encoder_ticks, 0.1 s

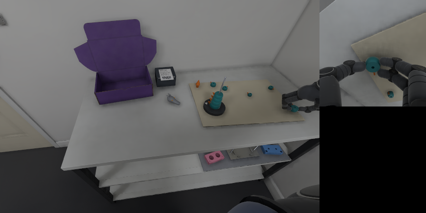R joints 18 112 -41 112 -53 1 49, 494 -804 31, 20 -13 -97, 57 82 0, 28, tips 0 -27 158, 15 24 160, -15 22 160. Torso joints 578. Base. Camera 131 -26 594, 67 -14 -73, -21 -98 -1
2255,3322,1579,3324,1443,2059,2609,28,0,-27,158,15,24,160,-15,22,160,578,0,0,2048

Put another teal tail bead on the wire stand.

2258,3346,1615,3352,1417,2066,2600,13,0,-23,157,15,21,159,-15,19,159,578,0,0,2048
